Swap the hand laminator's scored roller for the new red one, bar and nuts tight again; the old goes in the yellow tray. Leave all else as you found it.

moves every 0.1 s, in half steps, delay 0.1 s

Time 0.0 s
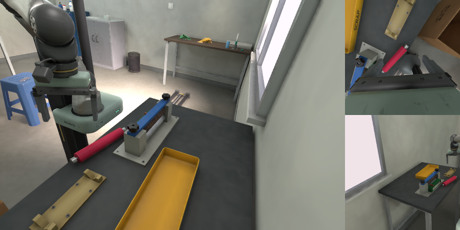C533 R440576349497600496402497479110e379510416

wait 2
R500500500500502500500
R503502501500506500500
R504502501500510500500
R505504503502516499500
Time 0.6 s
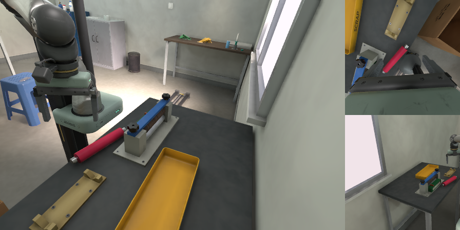C533 R440576349497600496402497483110e380509416

R507504502502520499500
R509504503502524499500
R509506503502528499500
R509506503502530499500
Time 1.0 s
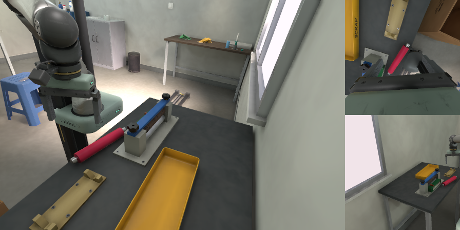C533 R442577350497600498400497501110e382509416

R512506505502534499500
R512504505500540500500
R514504504500544500500
R514506504502546499500
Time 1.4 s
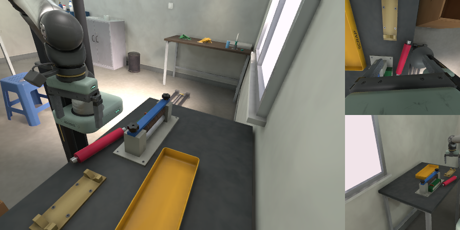C533 R444578350497600500404497526110e385508417

R516504503502550499500
R516502505501554497500
R517502507499556498500
R517502507500560500500
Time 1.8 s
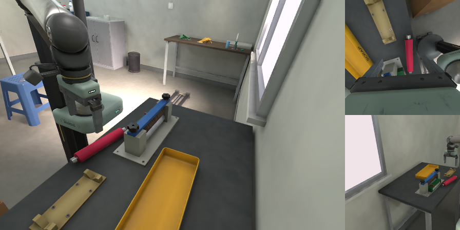C533 R448579351499600501425498566110e391507418

R519500507500564500500
R518496503499566498500e528492514
R518494505501568497500e529492518
R519492507501570497500e524492517
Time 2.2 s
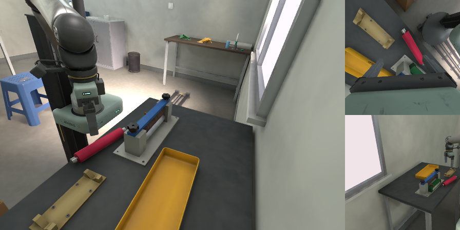C533 R452578352500600502460499592110e395505420

R518490505499572496500e521492519
R520488504499574496500e519492519
R520486504500576494500e519494519
R520482502502578493500e518494524
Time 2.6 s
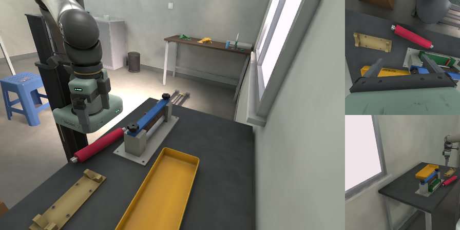C533 R457576353505600500523499597110e401503425

R518480505501578491500e518494524
R520478504501578491500e514492525
R518474505503578489500e512492525
R518472503505578488500e510494526
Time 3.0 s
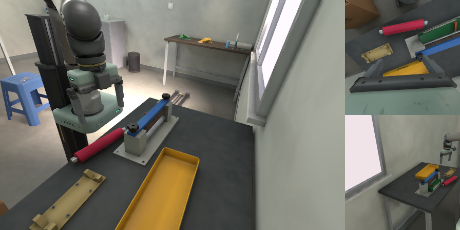C533 R461571354510599497569495572110e404502429

R516470503504578486500e508494525
R518466503506578486500e507494527
R516464503507578483500e504494526
R516464503508576481500e502494527
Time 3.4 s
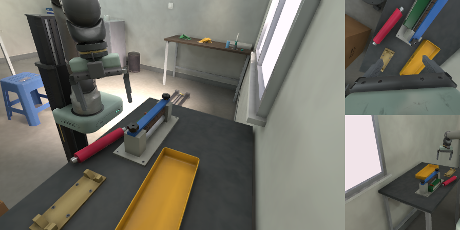C533 R465564355518598493597484521110e406501435

R514462504510574480500e500494527
R514460504512572479500e498496526
R511460503514570477500
R509460503514566477500
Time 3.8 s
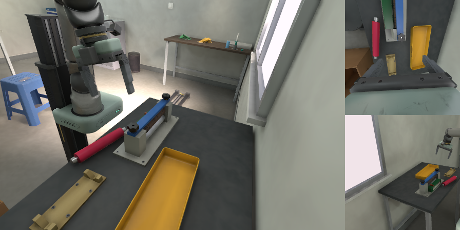C533 R468556356528595487588469464110e406500441

R509460503515564476500
R508458504517562476500
R506458504517558476500
R506460504517554476500
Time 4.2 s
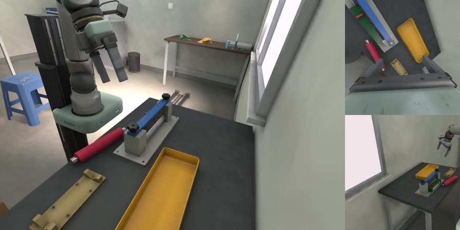C533 R469545356539590482549463421110e404499447

R503462503519552475500
R501462502520548477500
R501464504518544477500
R501468504518542477500e485498513
